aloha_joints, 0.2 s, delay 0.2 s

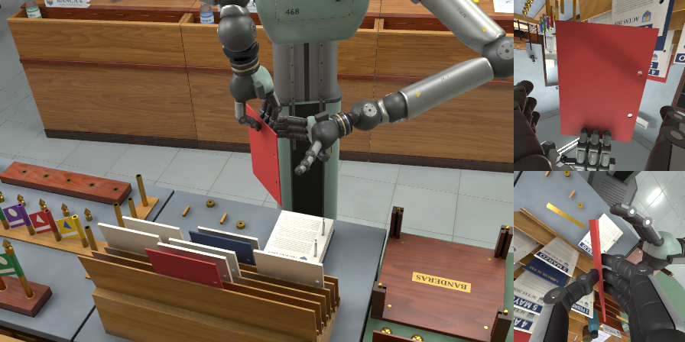R joints 126 40 -116 116 -69 29 51, 466 -159 432, -6 15 -99, -41 90 16, 0, tips 0 -7 144, 23 8 147, 0 8 147, -23 8 147. L joints 58 40 -105 119 20 -7 -37, 449 -118 344, 36 -93 -9, 93 36 -1, 126, tips 0 93 134, 23 -91 136, 0 -91 136, -23 -90 136. Torso joints 889. Base. Camera 1560 -166 1165, -78 -1 -62, 4 100 -6
[1.014, 0.701, -1.827, 2.068, 0.354, -0.129, -0.647, 1.00, 0.000, 0.093, 0.134, 0.023, -0.091, 0.136, 0.000, -0.091, 0.136, -0.023, -0.090, 0.136, 2.199, 0.697, -2.023, 2.019, -1.205, 0.511, 0.892, 0.00, 0.000, -0.007, 0.144, 0.023, 0.008, 0.147, 0.000, 0.008, 0.147, -0.023, 0.008, 0.147, 0.889, 0.000, 0.000, 0.000]

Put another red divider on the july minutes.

[0.995, 0.662, -1.817, 2.037, 0.374, -0.133, -0.661, 1.00, 0.000, 0.092, 0.133, 0.023, -0.090, 0.136, 0.000, -0.090, 0.135, -0.023, -0.090, 0.136, 2.200, 0.698, -2.023, 2.019, -1.205, 0.511, 0.891, 0.00, 0.000, 0.006, 0.138, 0.023, -0.003, 0.142, 0.000, -0.003, 0.142, -0.023, -0.004, 0.141, 0.889, 0.000, 0.000, 0.000]
